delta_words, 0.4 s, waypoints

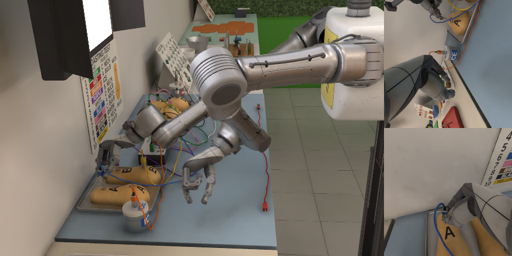R -316 706 1250, -33 81 -48, -79 4 61, 1, tips 17 39 134, 18 63 135, 7 49 67, -11 47 60. L -18 694 1066, -8 75 -66, 99 0 -13, 12, tips 15 -31 134, 16 -71 135, 7 -47 80, -11 -44 71. Base. Camera 801, -2 41 91, 100 5 0

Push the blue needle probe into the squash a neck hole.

R down 13 tipaway 0 close 1t508521492i503479491m500500500r500500500 L right 0 open 1t500501500i500500500m500499500r500500500 B500500500
